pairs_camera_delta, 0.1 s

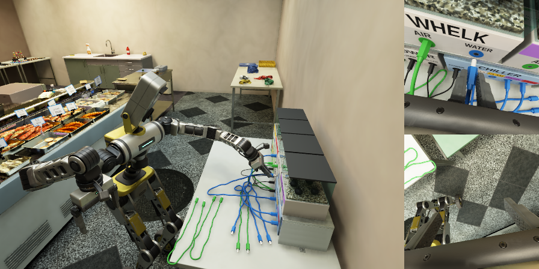R -317 255 725, 2 89 45, -52 39 -76, 110. L 348 204 1207, 67 72 20, -21 44 -87, 16. Base. Camera 911, -2 -89 -45

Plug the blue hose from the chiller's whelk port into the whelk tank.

R: position x=+0 y=+0 z=+0 | L: position x=+8 y=+2 z=-3 rotation rx=-0.3 ry=+0.2 rz=-0.4 grip=-16 | base forward=+0 left=+0 turn_left=+0.0
